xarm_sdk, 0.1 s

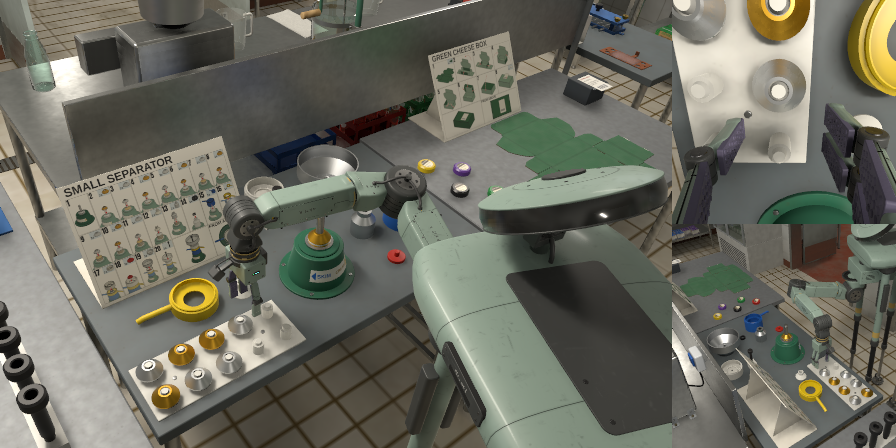R 529 399 88, 0 -1 -100, 92 38 0, 66. Base. Camera -403 522 1130, 72 -25 -65, -26 -96 8
arm.set_servo_cartesian([529.4, 399.4, 87.6, -179.8, 0.4, 112.6])
arm.set_gripper_position(464)
base.move(0.0, 0.0, 0.0)

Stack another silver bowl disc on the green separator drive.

arm.set_servo_cartesian([516.9, 417.9, 74.5, -180.1, 0.0, 112.7])
base.move(-0.1, 0.0, 0.0)
